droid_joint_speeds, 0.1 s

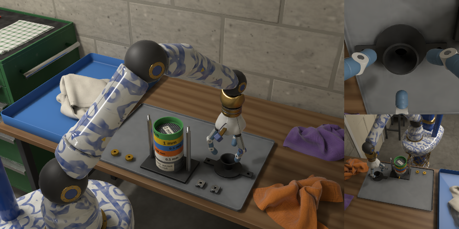R joints 7 38 6 88 -5 54 -82, 578 -34 87, 0 0 -100, 14 99 0, 70, tips 0 -43 146, 37 21 147, -37 22 147. Torso joints 498. Base. Camera -129 -690 912, 49 65 -58, 79 -61 -3

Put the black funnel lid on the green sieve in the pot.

[0.02, 0.09, 0.04, 0.07, -0.05, -0.17, -0.14, 0.51, 0.000, 0.000, 0.000, 0.000, 0.000, 0.000, 0.000, 0.000, 0.000, 0.000, 0.000, 0.000, 0.00]
